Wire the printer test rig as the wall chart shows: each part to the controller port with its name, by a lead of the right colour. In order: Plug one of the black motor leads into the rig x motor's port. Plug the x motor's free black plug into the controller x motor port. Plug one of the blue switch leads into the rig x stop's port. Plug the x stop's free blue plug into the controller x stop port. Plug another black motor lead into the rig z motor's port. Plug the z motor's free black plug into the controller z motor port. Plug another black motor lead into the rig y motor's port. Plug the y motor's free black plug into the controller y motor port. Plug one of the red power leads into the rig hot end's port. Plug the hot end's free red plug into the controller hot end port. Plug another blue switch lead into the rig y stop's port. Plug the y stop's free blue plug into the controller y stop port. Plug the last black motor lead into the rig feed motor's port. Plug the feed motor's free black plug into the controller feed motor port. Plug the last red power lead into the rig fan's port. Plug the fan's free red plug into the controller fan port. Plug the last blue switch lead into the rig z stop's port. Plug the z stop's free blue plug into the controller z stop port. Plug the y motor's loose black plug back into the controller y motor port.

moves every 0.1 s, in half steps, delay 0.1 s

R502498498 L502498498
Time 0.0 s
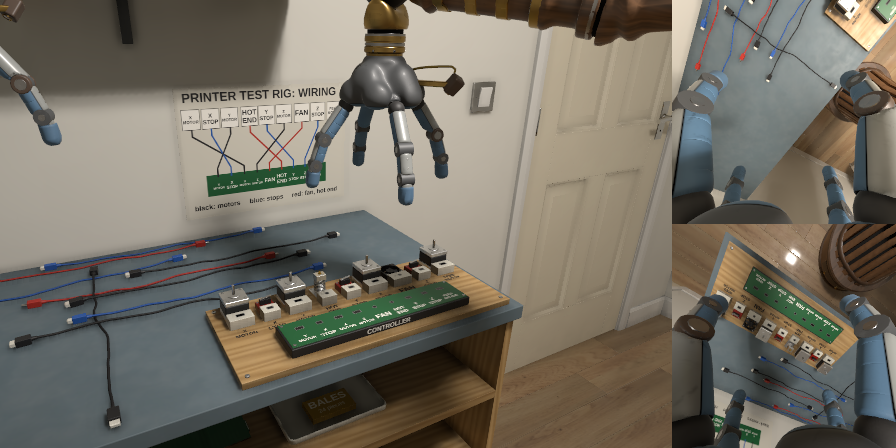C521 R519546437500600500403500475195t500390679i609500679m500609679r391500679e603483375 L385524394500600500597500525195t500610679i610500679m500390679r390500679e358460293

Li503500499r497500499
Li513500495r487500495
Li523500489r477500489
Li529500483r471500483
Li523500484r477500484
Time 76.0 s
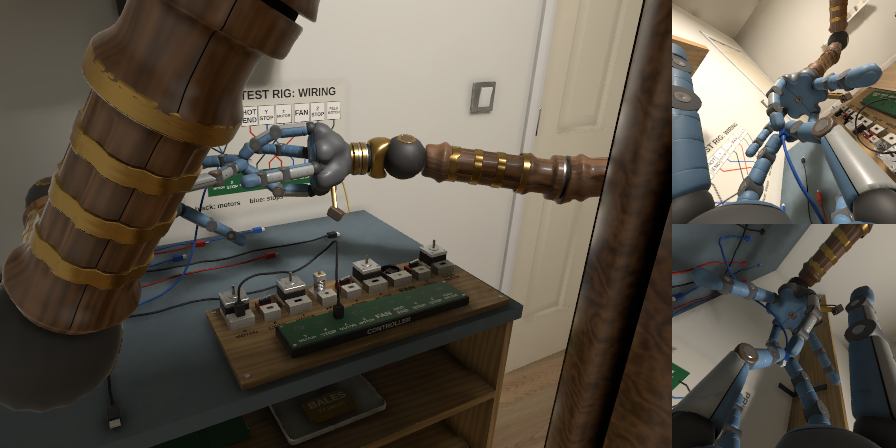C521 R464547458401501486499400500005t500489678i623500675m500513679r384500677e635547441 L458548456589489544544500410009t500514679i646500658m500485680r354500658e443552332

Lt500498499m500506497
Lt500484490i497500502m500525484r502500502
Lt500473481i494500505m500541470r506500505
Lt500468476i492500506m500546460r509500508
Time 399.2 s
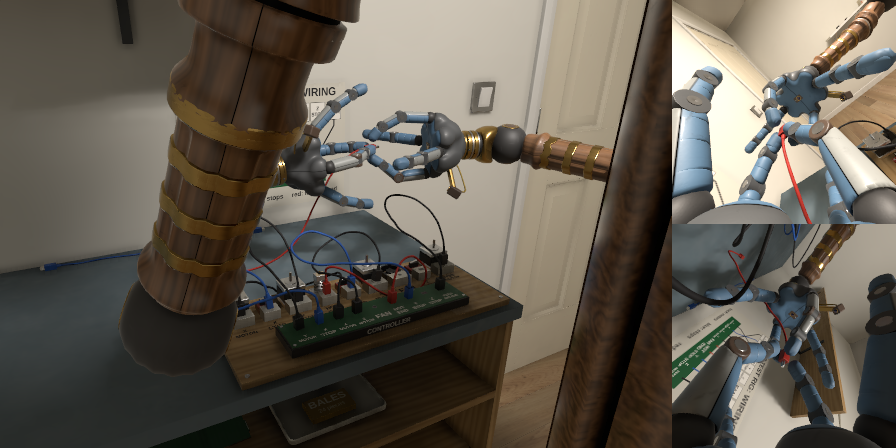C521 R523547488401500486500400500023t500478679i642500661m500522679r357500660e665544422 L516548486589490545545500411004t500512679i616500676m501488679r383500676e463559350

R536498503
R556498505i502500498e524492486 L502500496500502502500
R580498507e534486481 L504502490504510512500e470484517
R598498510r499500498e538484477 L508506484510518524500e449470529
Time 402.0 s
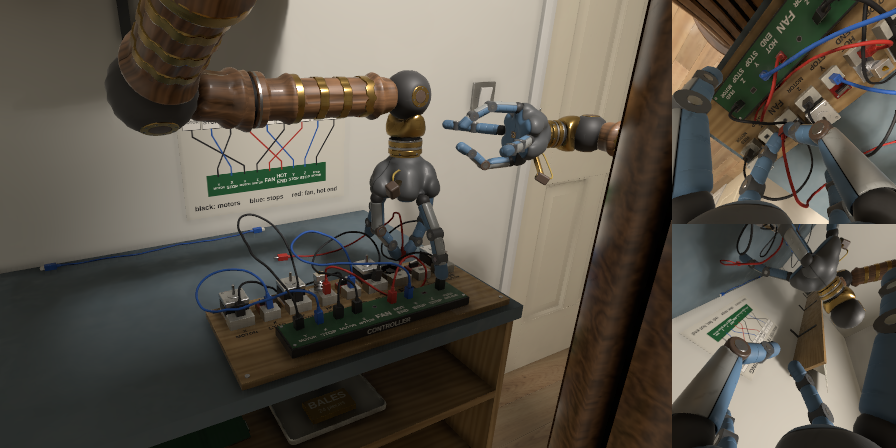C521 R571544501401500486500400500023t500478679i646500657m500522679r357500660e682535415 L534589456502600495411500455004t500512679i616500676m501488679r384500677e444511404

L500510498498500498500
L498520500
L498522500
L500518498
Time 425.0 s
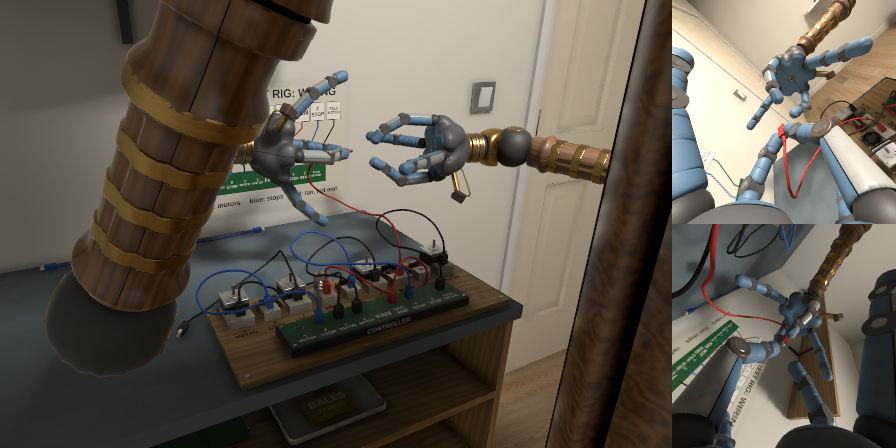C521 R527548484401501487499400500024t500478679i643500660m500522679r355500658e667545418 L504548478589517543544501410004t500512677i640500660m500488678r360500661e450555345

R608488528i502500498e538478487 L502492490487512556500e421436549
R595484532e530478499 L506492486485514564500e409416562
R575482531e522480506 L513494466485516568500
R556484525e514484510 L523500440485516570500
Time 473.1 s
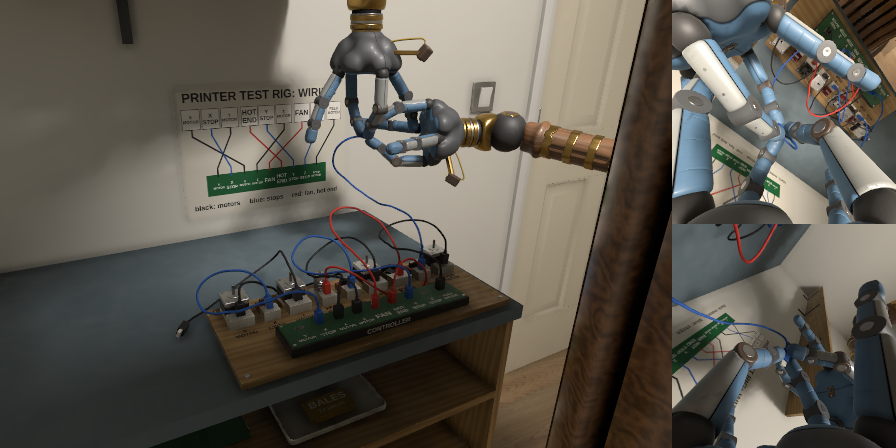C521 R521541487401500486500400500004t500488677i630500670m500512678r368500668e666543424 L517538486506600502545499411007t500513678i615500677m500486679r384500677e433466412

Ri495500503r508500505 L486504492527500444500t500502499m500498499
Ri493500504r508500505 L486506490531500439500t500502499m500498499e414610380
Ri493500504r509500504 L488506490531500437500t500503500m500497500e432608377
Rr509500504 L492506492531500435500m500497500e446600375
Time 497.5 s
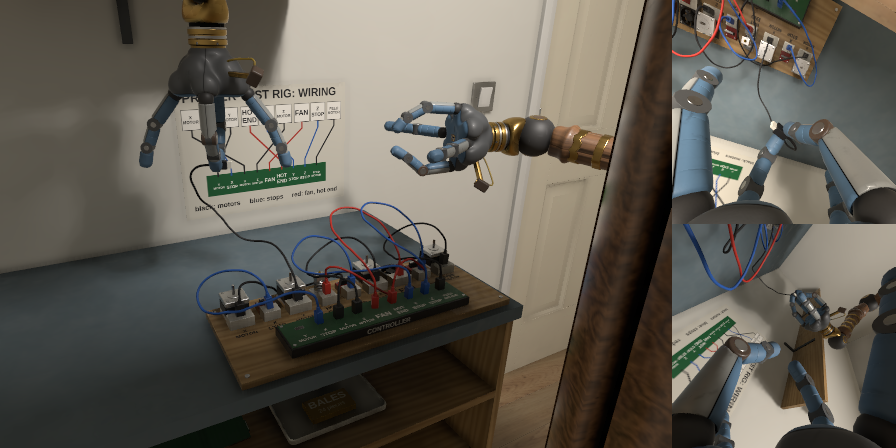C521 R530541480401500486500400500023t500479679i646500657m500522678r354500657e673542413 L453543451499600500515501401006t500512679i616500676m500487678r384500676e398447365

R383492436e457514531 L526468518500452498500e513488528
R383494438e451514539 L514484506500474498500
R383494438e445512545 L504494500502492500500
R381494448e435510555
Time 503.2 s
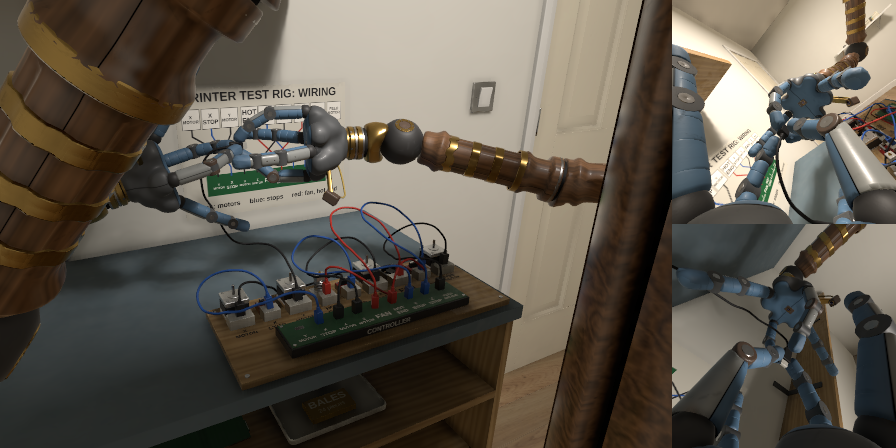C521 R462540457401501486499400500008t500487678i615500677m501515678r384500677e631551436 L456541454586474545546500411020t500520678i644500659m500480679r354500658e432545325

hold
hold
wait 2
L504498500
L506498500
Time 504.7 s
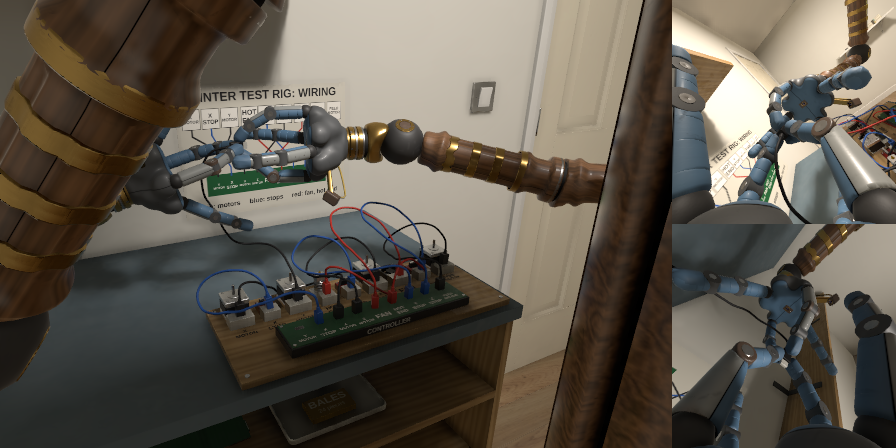C521 R462540457401500486499400500008t500487678i615500677m501515678r384500677e631551436 L456541454586474545546500411009t500515680i643500660m500486680r354500658e432545326

Lt500494496i502500498m500510494r501500501
Lt500482488i499500501m500528481r505500505
Lt500472478i496500504m500543465r508500506
Lt500468475i492500506m500546459r508500506
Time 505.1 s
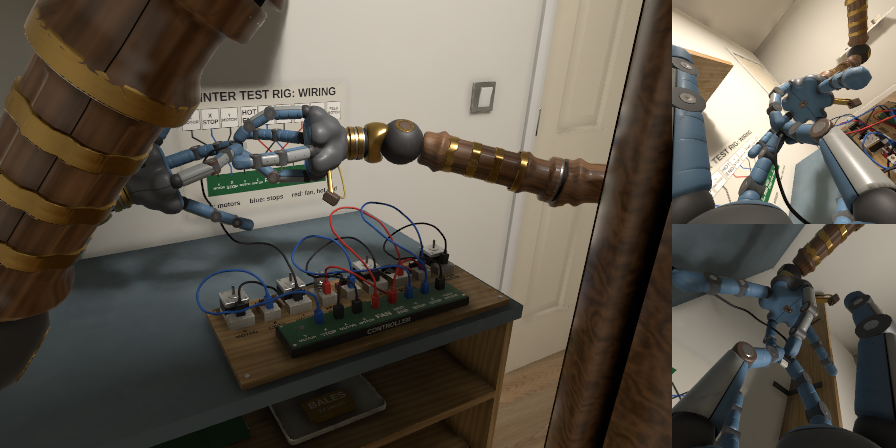C521 R462540457401501486499400500008t500487678i615500677m501515678r384500677e631551436 L456541454586474545546500411006t500512678i642500661m500487679r356500660e432545326

Lt500469476i491500507m500545460r510500508
Lt500470477i492500506r505500504
Li492500505r503500502
Li494500504
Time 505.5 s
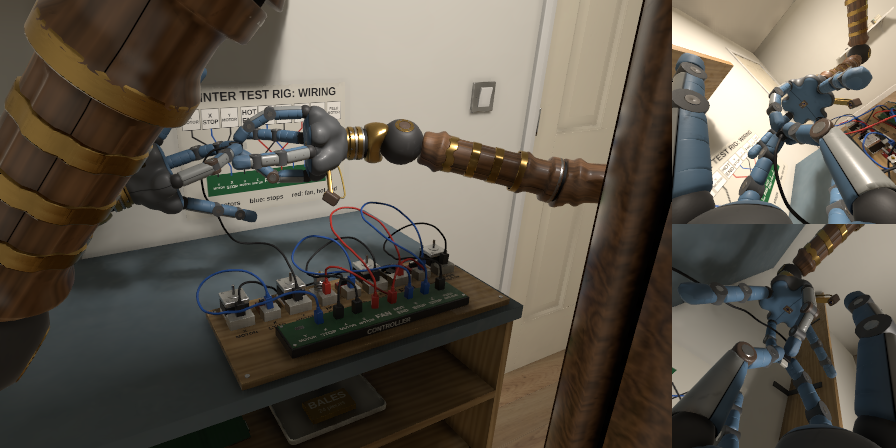C521 R462540457401501486499400500008t500487678i615500677m501515678r384500677e631551436 L457541454586474545546500411005t500512678i633500669m499487678r368500669e432545326

Li495500503r502500501
Li507500494r493500495
Li507500494
Lr493500494
Li507500493r493500494
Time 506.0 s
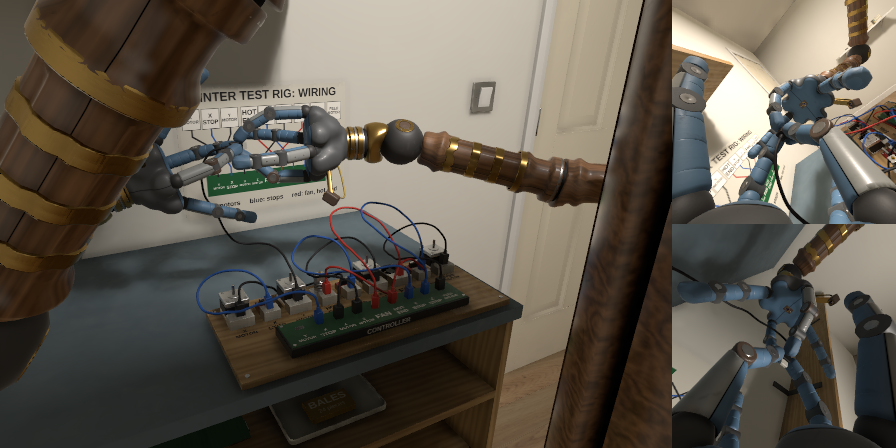C521 R462540457401501486499400500008t500487678i615500677m501515678r384500677e631551436 L457541454586474545546500411005t500512678i632500668m499487678r365500667e432545326

Li506500494r494500494
Lr494500494
hold
hold
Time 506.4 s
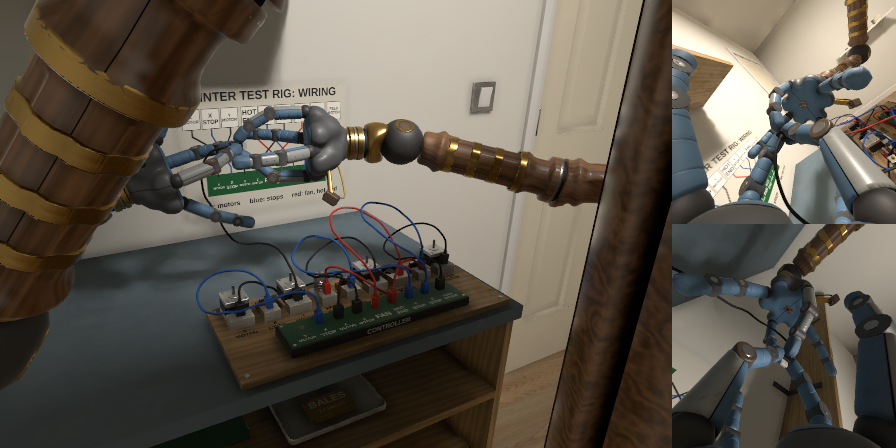C521 R462540457401501486499400500008t500487678i615500677m501515678r384500677e631551436 L457541454586474545546500411005t500512678i639500661m500487678r359500661e432545326

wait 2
Rt500512493m499480488
Rt500501499m500498499
Rt500499500m500501500
Rt500499500m500502500
Rt500499499m500502499
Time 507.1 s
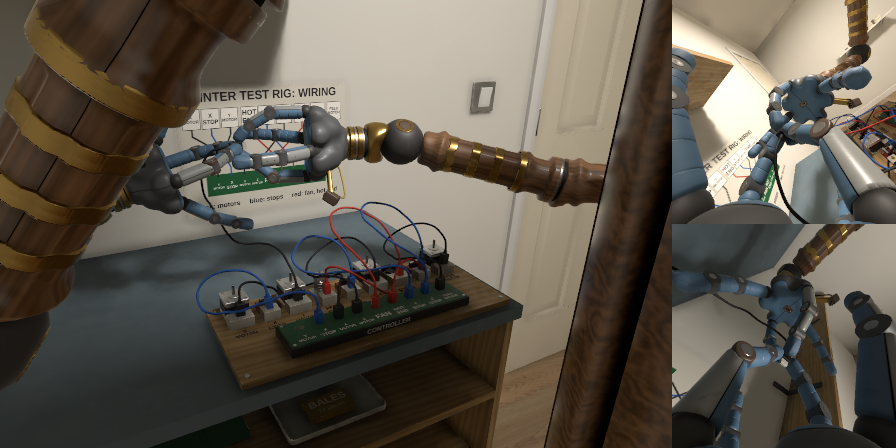C521 R462540457401501486499400500012t500485678i615500677m501516678r384500677e631551436 L456541454586474545546500411005t500512678i639500661m499487678r357500659e432545326

Rt500498499m500502499
Rt500497499m500503500
Rm500502500
R506498498t500497501i513500494m500501501r488500494
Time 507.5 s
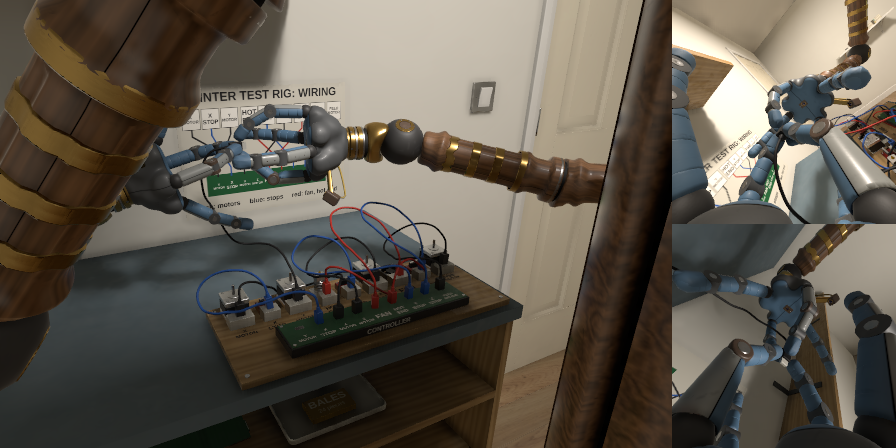C521 R462540457401500486499400500016t500483678i615500677m501519677r384500677e631551436 L456541454586474545546500411005t500512678i639500661m499487678r357500659e432545326

R514498500t500497501i520500489m499501501r483500491
R530494503i523500486m499501501r483500490
R554486505i516500489r484500489
R580478507i512500491m500501500r487500490e568478499 L506488494
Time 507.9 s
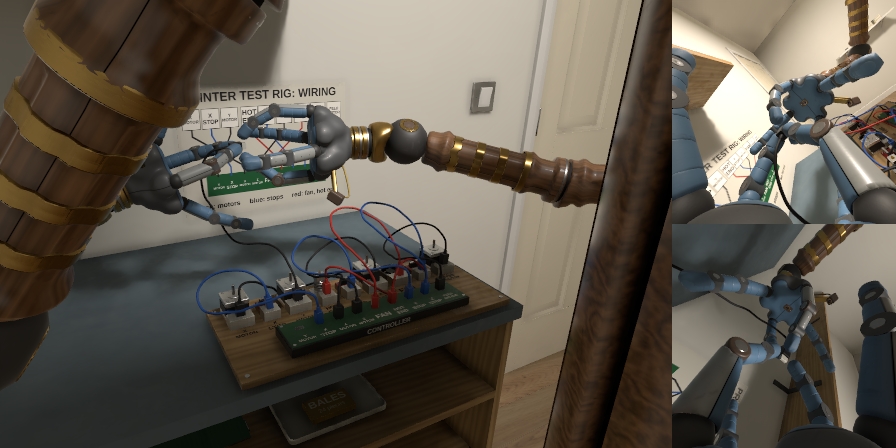C521 R466539458401501487499400500022t500479678i636500666m500521679r368500668e637551434 L456541454586474545546500411005t500512678i639500661m499487678r357500659e432545326

R604478514i507500494r490500492e592466502 L512470482
R618482518r494500495e592476476 L519460470498500506500
R622486524i501500498r496500497e579490451 L521466462492500520500
R615494534i505500496e563496445 L521476458481500538500e461464447
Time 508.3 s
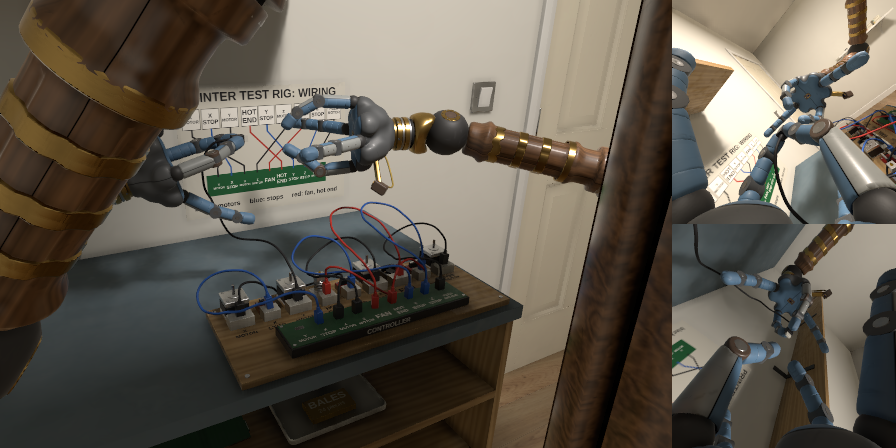C521 R489536461401501487499400500023t500479678i642500661m500521679r356500659e658545429 L459535450586478545546500411005t500512678i639500661m499487678r357500659e431543317

R609506544i505500496e547498449 L519484460471502555500e459460457
R593510544e533500461 L517490466465502569500e460460481
R569510535e520500474 L519496472463500575500e458460507
R544506523e510500488 L518500476465500573500e448448525
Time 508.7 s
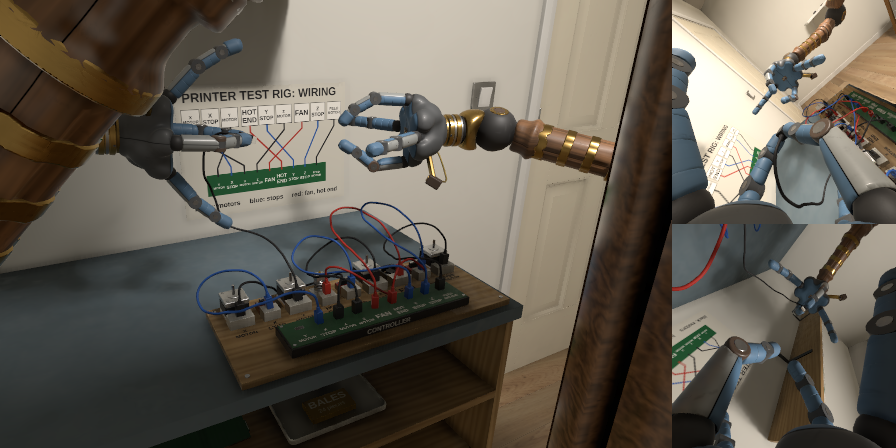C521 R511537470401501487499400500023t500479678i646500658m500521679r354500657e667545419 L463534442585528544546500411004t500512678i639500661m499487678r357500659e422535311

R520502510 L518506478465500569500e425418535
L523514472467502563500
L533526463473502552500
L541532453479502538500
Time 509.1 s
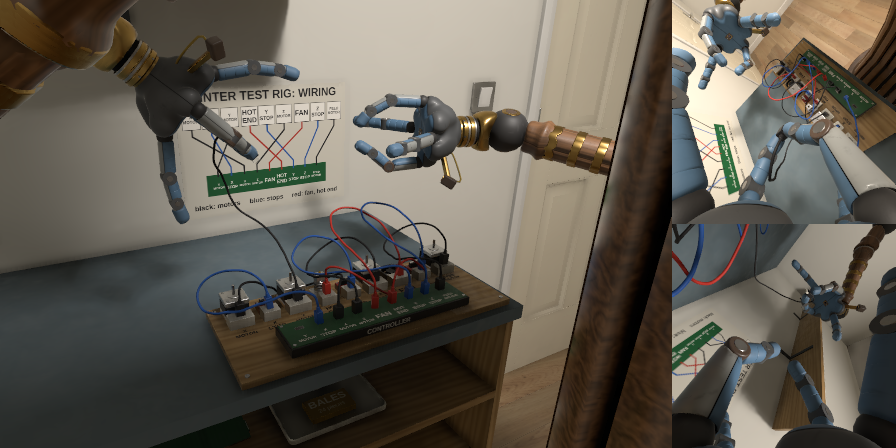C521 R515537473401500487500400500023t500479678i646500657m500521679r354500657e667545418 L466538437562572532546500411004t500512678i639500661m499487678r357500659e410521317

L549538441481502530500
L555542433482504526500e486478514
L557542427484504524500e488478518
L559542423484502524500e482468526
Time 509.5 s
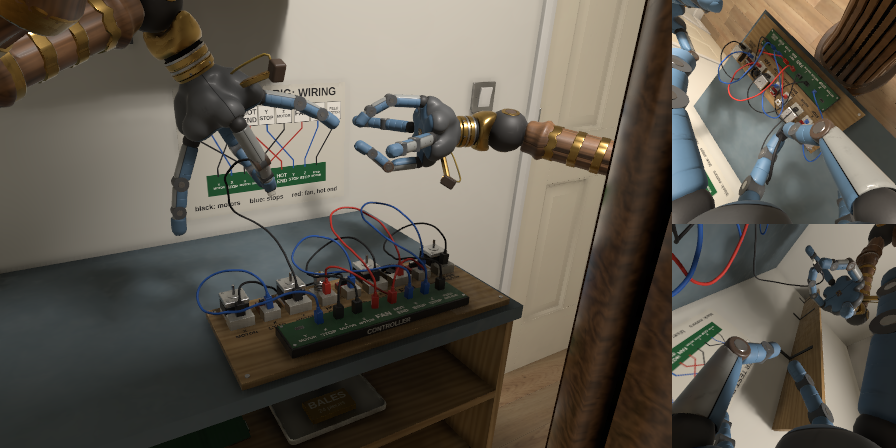C521 R515537473401500486500400500023t500479678i646500657m500521679r354500657e667545418 L477549423540590517545498411004t500511678i639500661m499487678r357500659e404512321

L562538417482502526500e481472538
L559540419484502522500e495490542
L547556435490502518500
L533574455496502512500
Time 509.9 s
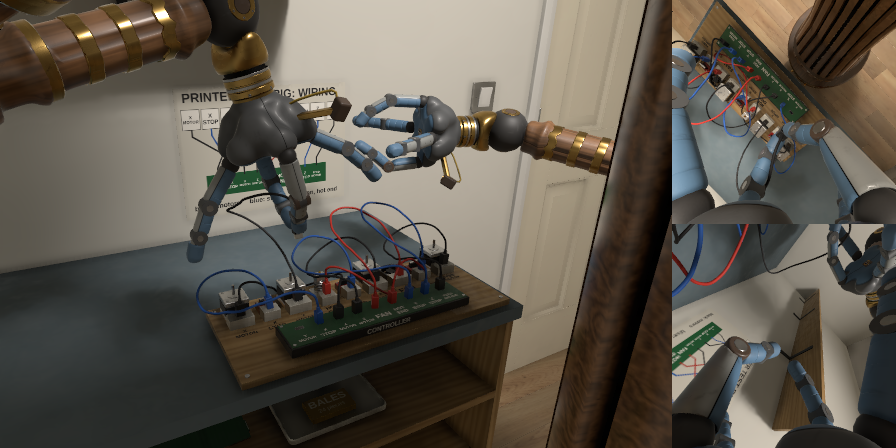C521 R515537473401500486500400500023t500479678i646500657m500521679r354500657e667545418 L490559405523597507545495411004t500511678i639500661m499487678r357500659e403510327

L516592476500500506500
L504600492504498504500e531548459
L496594504506500502500e529542461
L492574514506500502500
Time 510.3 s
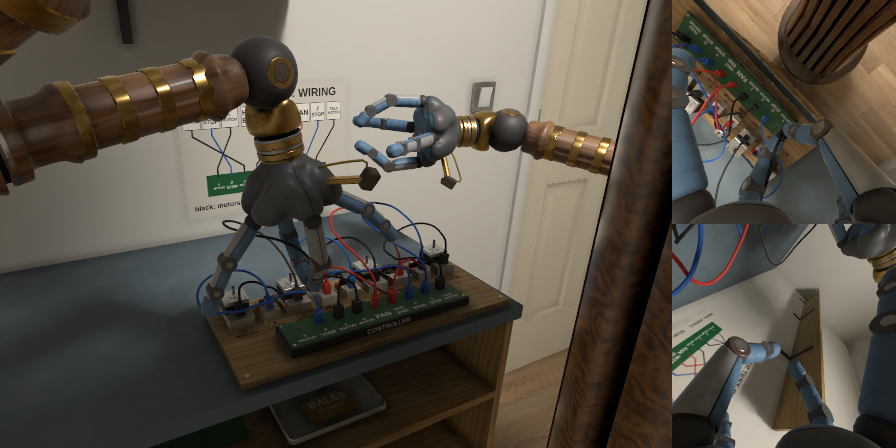C521 R515537473401500486499400500023t500479678i646500657m500521679r354500657e667545418 L492577401518598507545498411004t500511678i639500661m499487678r357500659e407517322

L483546532
L481522540
L483508536
L490502522
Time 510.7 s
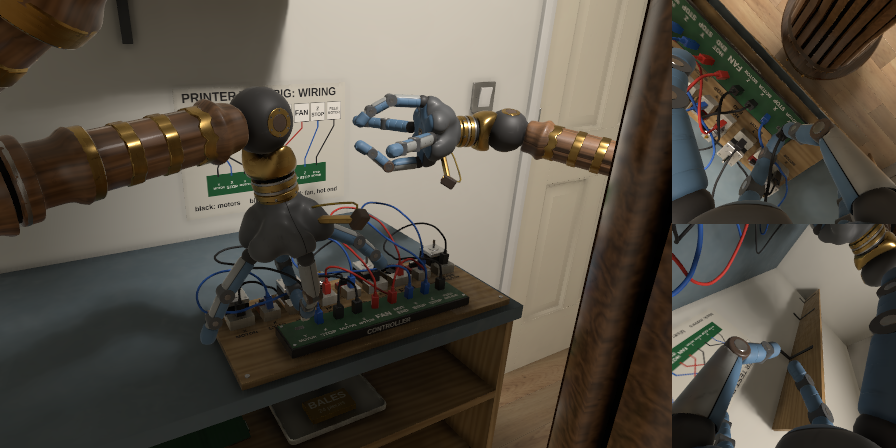C521 R515537473401500486499400500023t500479678i646500657m500521679r354500657e667545418 L489589409517598509545500411004t500511678i639500661m499487678r357500659e410521323

L496500508
hold
L500498498
hold
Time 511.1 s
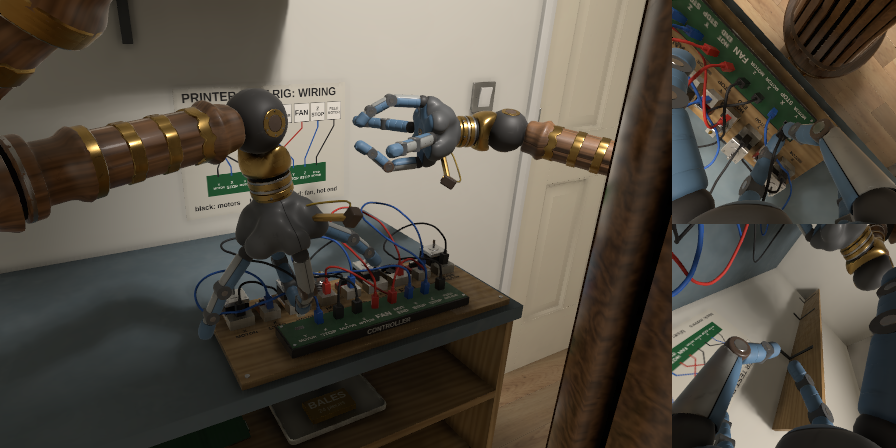C521 R515537473401500486500400500023t500479678i646500657m500521679r354500657e667545418 L488590411517598509545500411004t500511678i639500661m499487678r357500659e410521324

hold
hold
hold
L498500496
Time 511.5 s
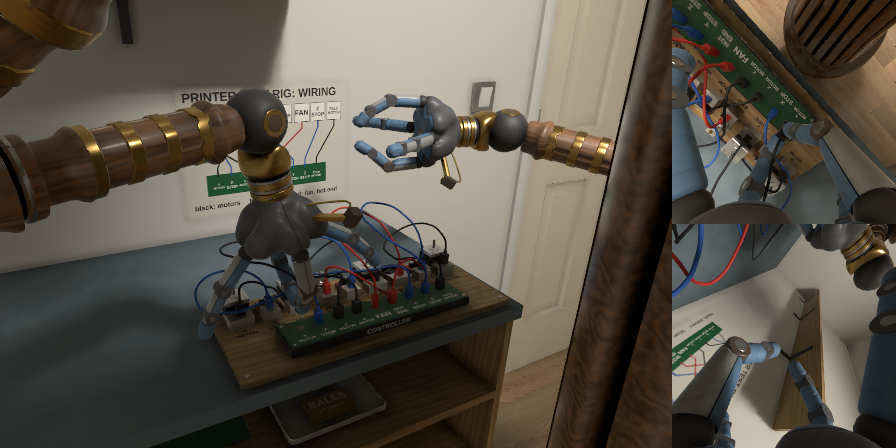C521 R515537473401500486500400500023t500479678i646500657m500521679r354500657e667545418 L488589411517598509545501411004t500511678i639500661m499487678r357500659e410521323

hold
hold
hold
hold
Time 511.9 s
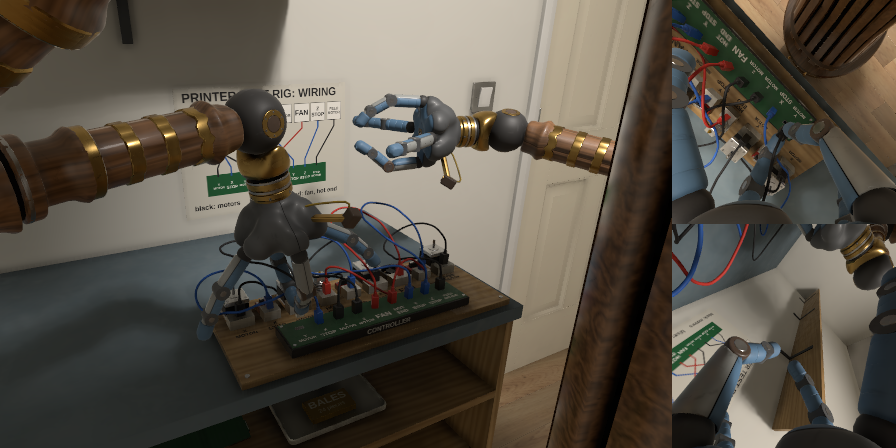C521 R515537473401500486500400500023t500479678i646500657m500521679r354500657e667545418 L487590410517598509545501411004t500511678i639500661m499487678r357500659e410521323

L500500500
L498508500
L498518500
L498520498
L500518498
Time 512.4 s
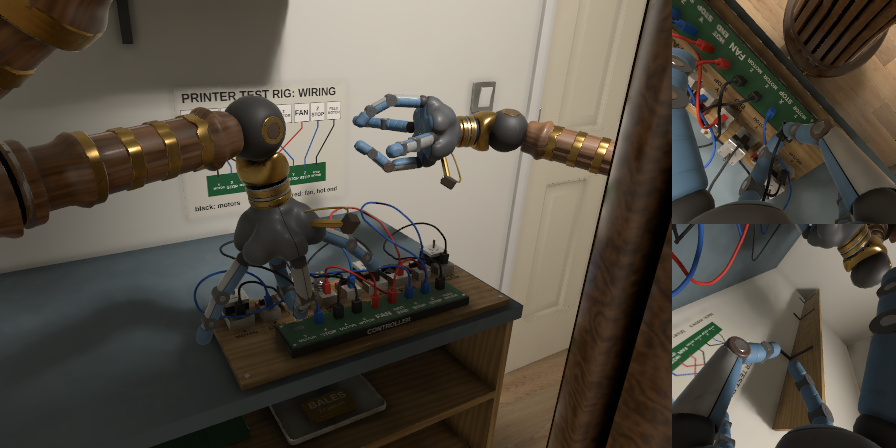C521 R515537473401500486500400500023t500479678i646500657m500521679r354500657e667545418 L487593411517598509545500411004t500511678i639500661m499487678r357500659e410522322

L500514498
L500510498
L500508498
L502508498
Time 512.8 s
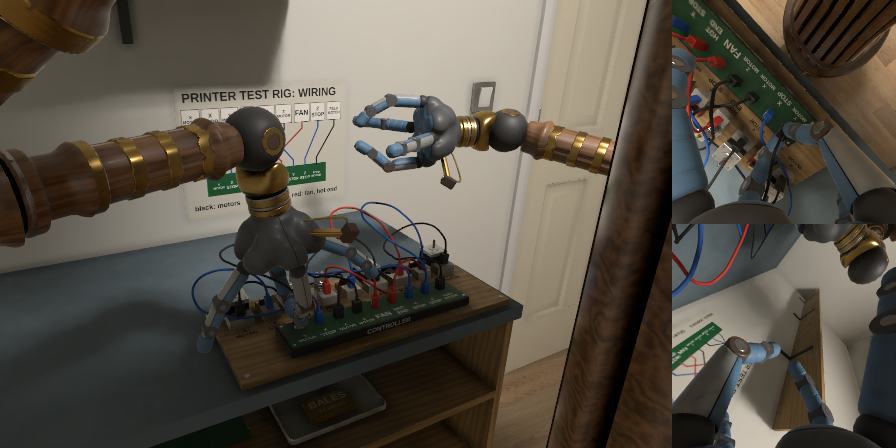C521 R515537473401500486500400500023t500479678i646500657m500521679r354500657e667545418 L487595411517598509545501411004t500511678i639500661m499487678r357500659e411522322

L502508498
L500506498
hold
hold
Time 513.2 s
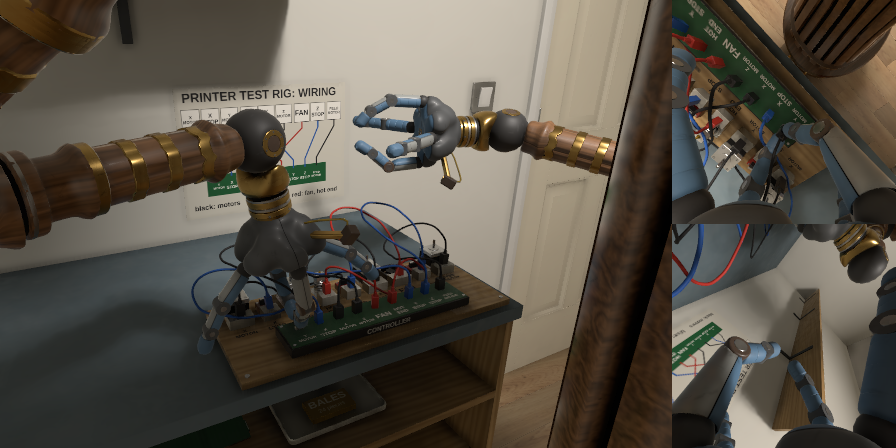C521 R515537473401500486500400500023t500479678i646500657m500521679r354500657e667545418 L487596411517598509545501411004t500511677i639500661m500487678r357500659e411523322

L500508498
L500512498
L500514498
L500514498
hold
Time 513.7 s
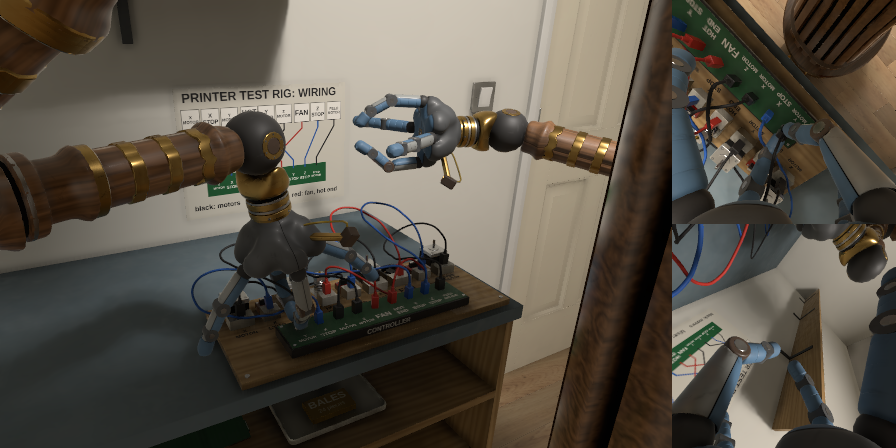C521 R515537473401500486500400500023t500479678i646500657m500521679r354500657e667545418 L487597411517598509545501411004t500511677i639500661m500487678r357500659e411523322

hold
hold
L502504498t500484490i506500497m500533476r498500499
Lt500511502i504500499m500490501r500500501
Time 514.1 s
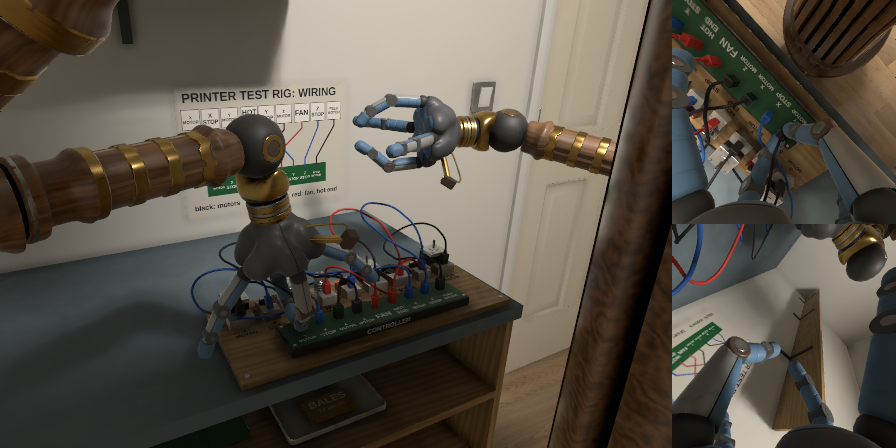C521 R515537473401500486500400500023t500479678i646500657m500521679r354500657e667545418 L487597411517598509545501411004t500511677i639500661m500487678r357500659e411523322

L502504496t500513502m500488501r500500501
L502502496t500513501i502500499m500486501r499500499
L502490498t500507501i502500498m500489501
L504480498m500493501
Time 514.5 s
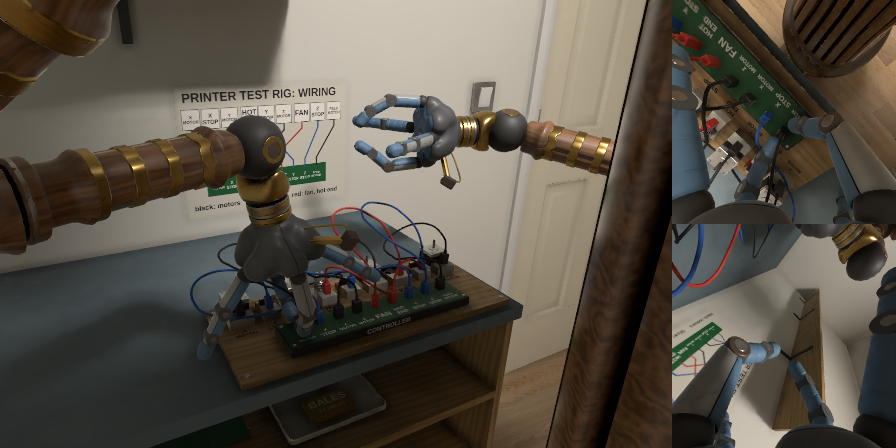C521 R515537473401500486500400500023t500479678i646500657m500521679r354500657e667545418 L487598411517598509545501411027t500524679i645500658m500477678r356500659e411523321

L510470502t500497500m500496501
L516464506t500496500m500499501r499500500
L520458508496500508500m500504500
L518452508492500516500m500506500
